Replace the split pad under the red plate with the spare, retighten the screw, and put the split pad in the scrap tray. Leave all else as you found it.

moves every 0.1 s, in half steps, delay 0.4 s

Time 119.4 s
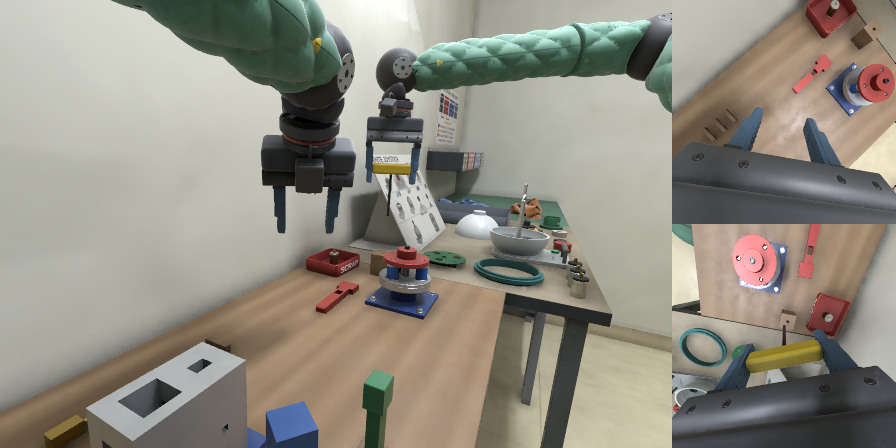C513 R529520436500600499400500505079e655448430 L490530371495591542599500513056e454465228

R502542499500476500500e482528519
R503530497500482500500e482524516
R502518496500482500500
R502508496500454500500
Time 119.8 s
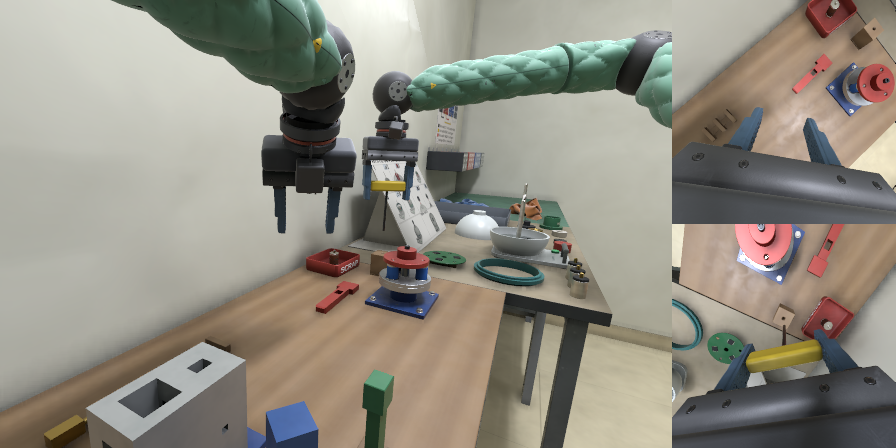C513 R528530440499600500402499479079e654454434 L490530371495591542599500513056e454465228

R500500497501422502500
R502496499501406502500e490534519
R504496499500408500500
R503496500500442500500
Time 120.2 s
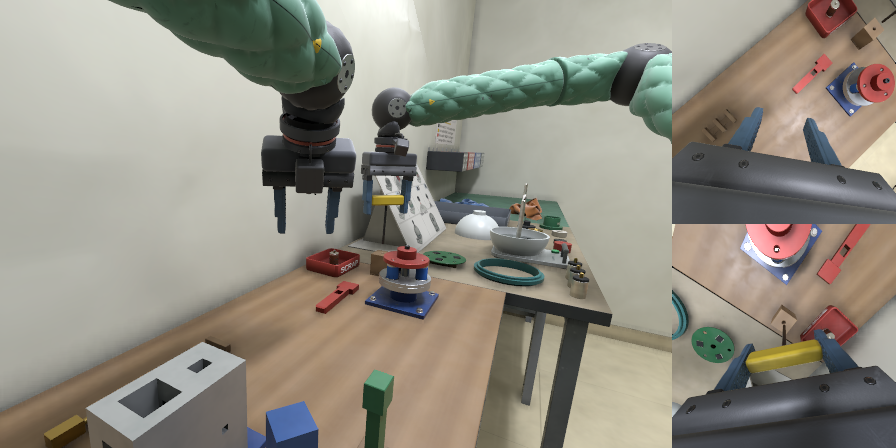C513 R528537440500600499407500463079e654459437 L490531371495591542599500513056e454465228

R500496497500480500500
hold
hold
R502508499500500497500
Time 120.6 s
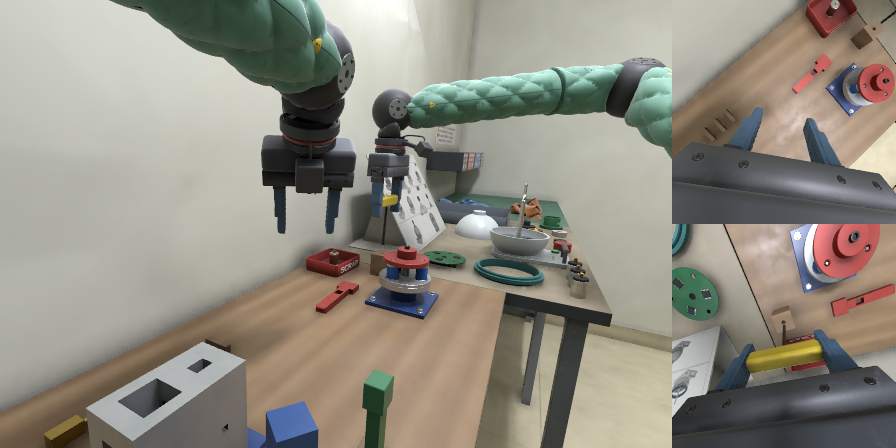C513 R529537440500600499448499414079e655465440 L490530371495591542599500513056e454465228

R503520500500498497500
R502524499
R500524497
R500526497
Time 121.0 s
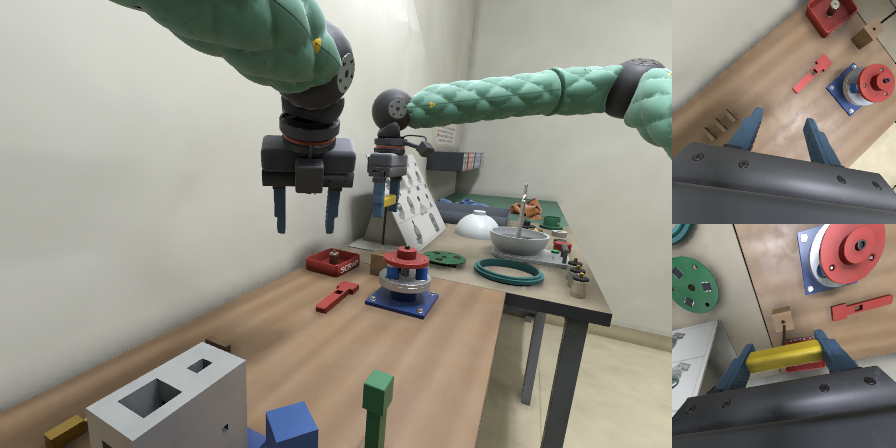C513 R529537440500600499451499413079e655465440 L490530371495591542599500513056e454465228

R500530497e479516510
R502534496e482518510
R502534496e481516509
R502526499500500500500
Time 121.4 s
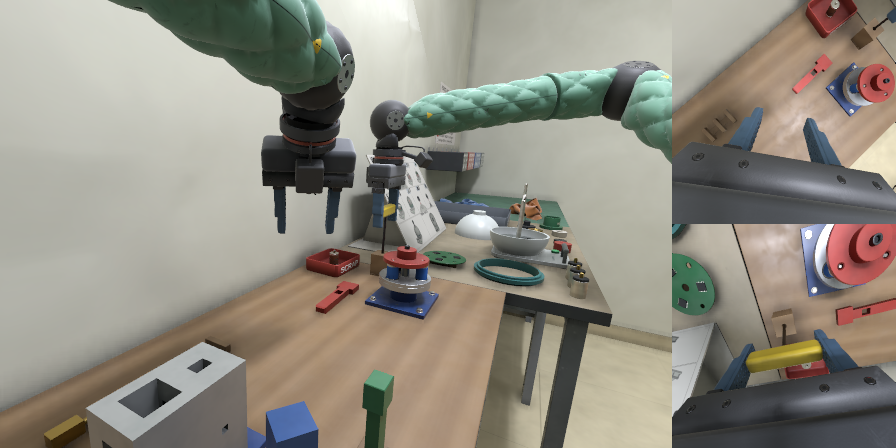C513 R529543441501600499452500412079e653466441 L490531371495591542599500513056e454465228

R502516499
R502508496
hold
hold
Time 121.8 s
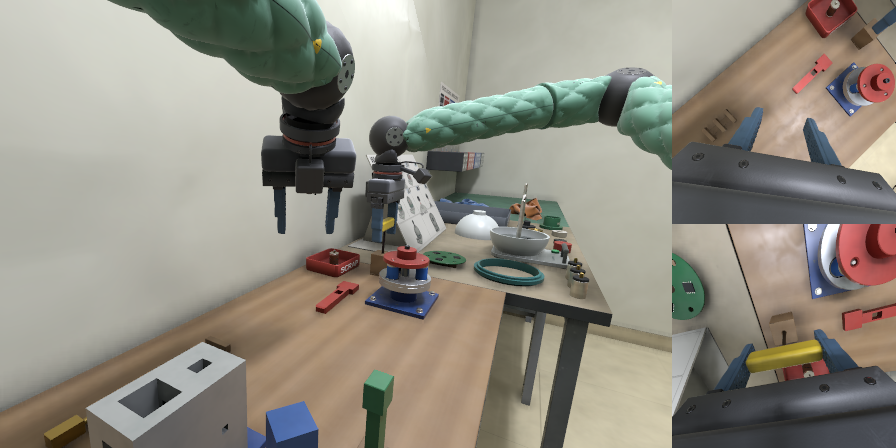C513 R529551440501600499452500412079e652469442 L490531371495591542599500513056e454465228

hold
R500496497500500500521
hold
hold
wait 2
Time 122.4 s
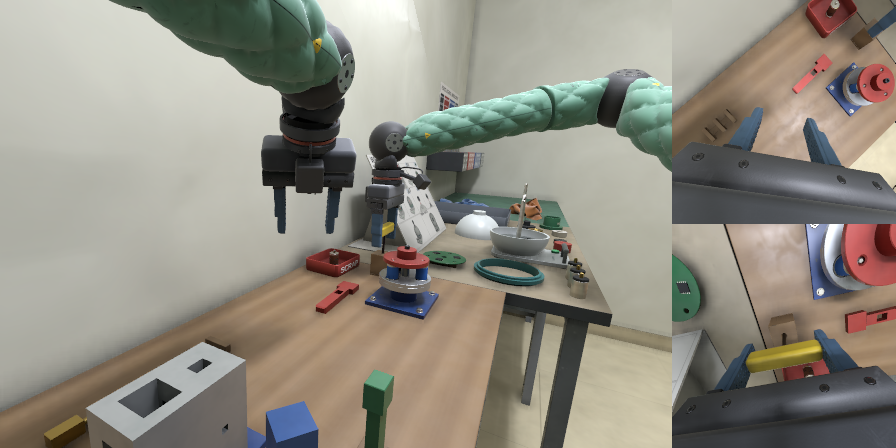C513 R529553440501600500452500412079e652470443 L490530371495591542599500513056e454465228

hold
hold
hold
R502480499503500503500
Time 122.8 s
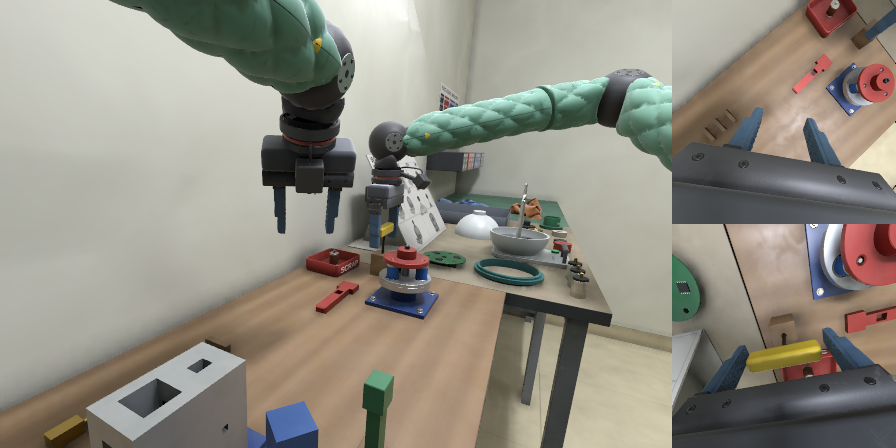C513 R529553440501600500452500412100e652470443 L490530371495591542599500513056e454465228

R499460498504500507500
R499438498506500513500
R500422497510500518500e527496495
R506412489514500522500e543502495
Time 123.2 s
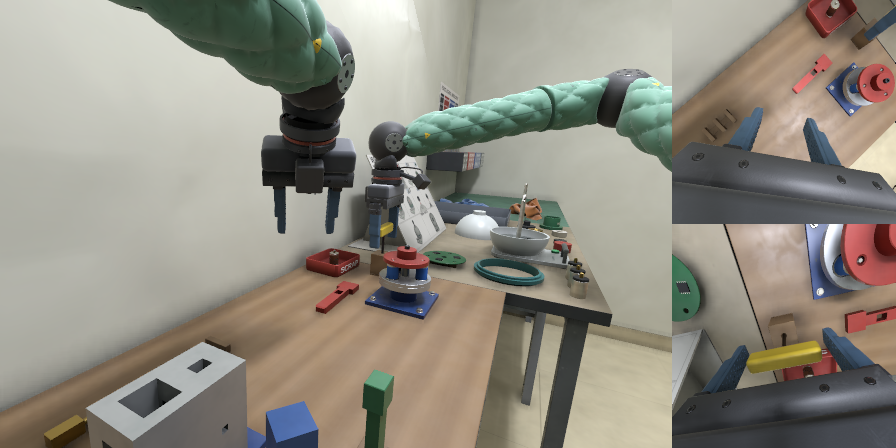C513 R529553440501600500452500412100e652470443 L490530371495591542599500513056e454465228

R514414477515500527500e553508494
R523432469514500525500e557516496
R528450465511500522500e551524498
R523468472509500516500
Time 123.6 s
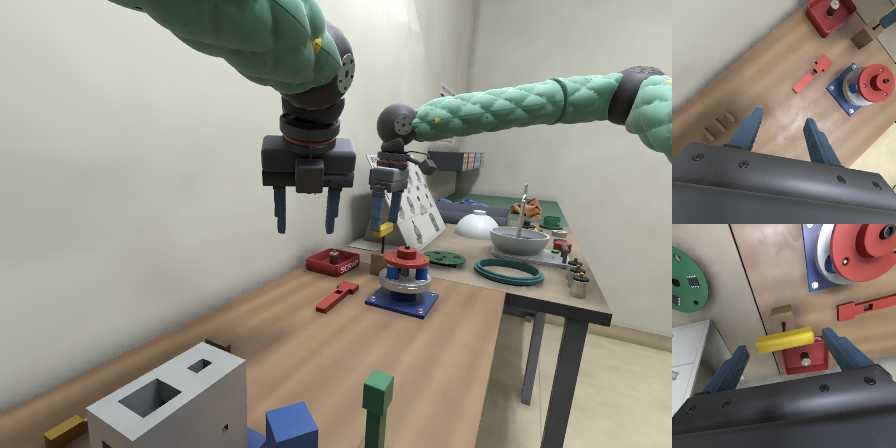C513 R528542441492600504452500412100e658468441 L490530371495591542599500513056e454465228

R516480478506500510500
R509488486
R503494492
hold
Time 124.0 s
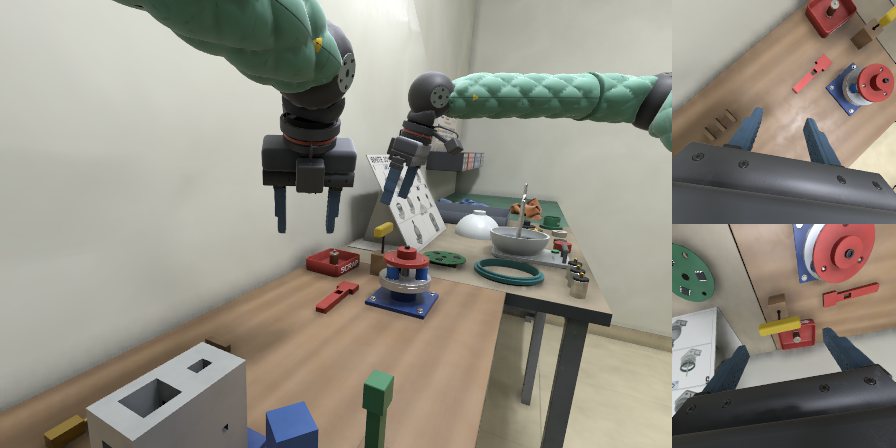C513 R533528435475596514452500412100e672472440 L490530370495591542599500513056e454465228

hold
hold
hold
R502496499
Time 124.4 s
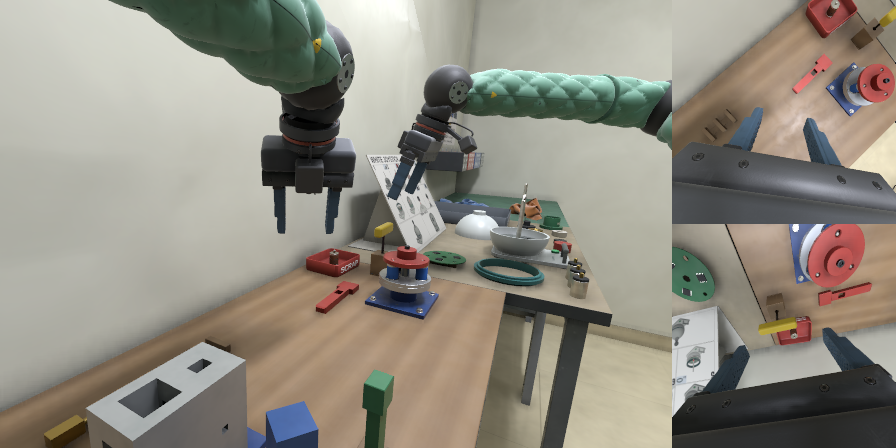C513 R535525432470594517452501412100e676474439 L490531371495591542599500513056e454465228

hold
hold
R503496497
hold
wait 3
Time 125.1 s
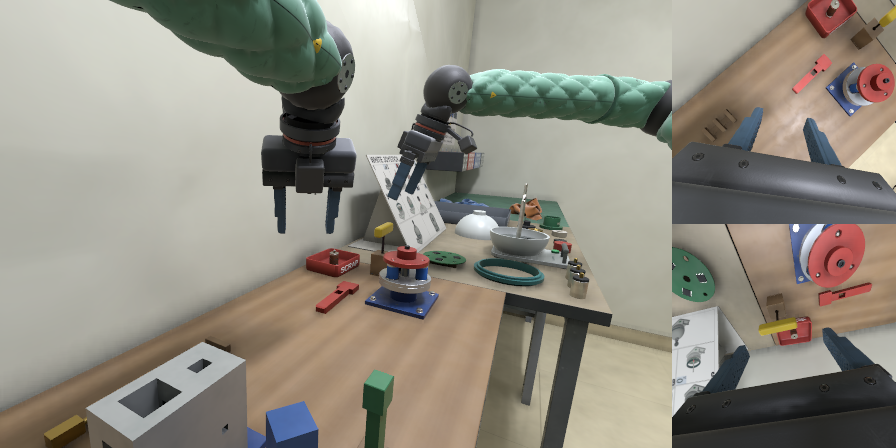C513 R535525433470594517452501412100e676474439 L490530371495591542599500513056e454465228

hold
hold
hold
hold
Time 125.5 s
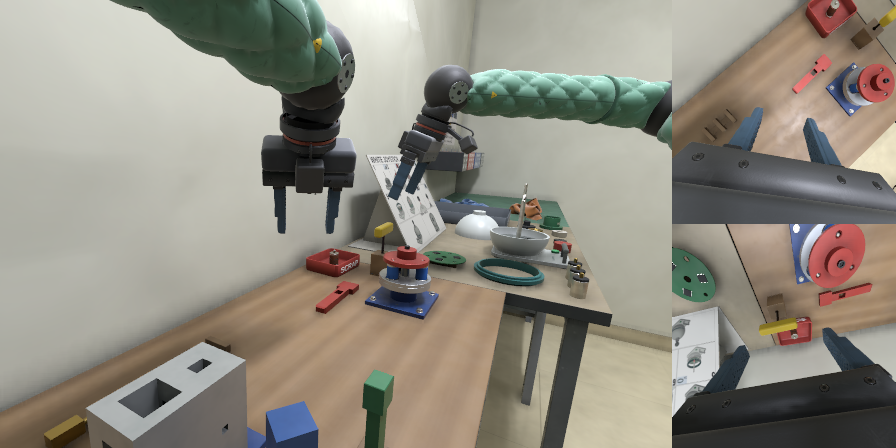C513 R535525433470594517452501412100e677474439 L490530371495591542599500513056e454465228

hold
hold
hold
hold
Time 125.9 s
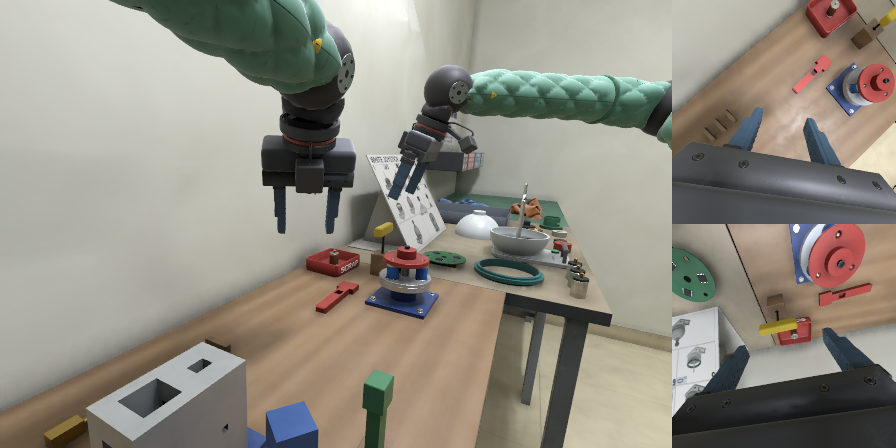C513 R535525433470594517452501412100e677474439 L490530371495591542599500513056e454465228

done
